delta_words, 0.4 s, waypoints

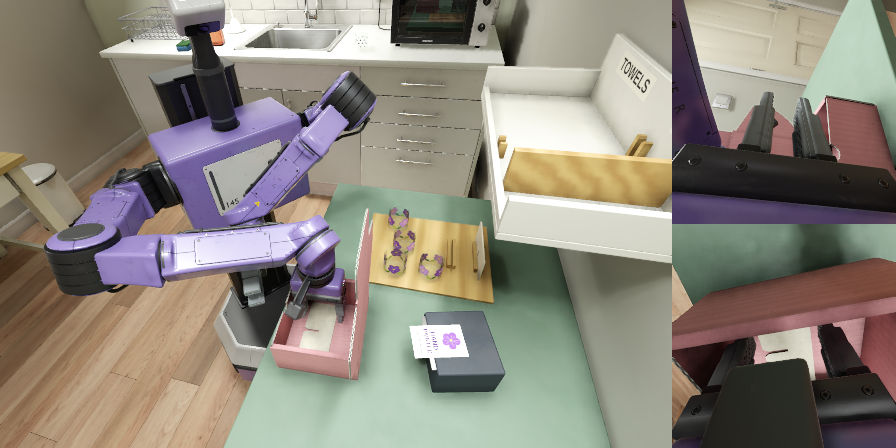R -62 612 393, 0 100 0, 98 0 -20, 68. L -174 495 359, 27 0 -96, 0 100 0, 24. Base. Camera 1418, -4 68 73, 100 6 0

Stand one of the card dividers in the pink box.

R left 3 down 9 near 2 tipaway 0 L near 1 tipaway 0
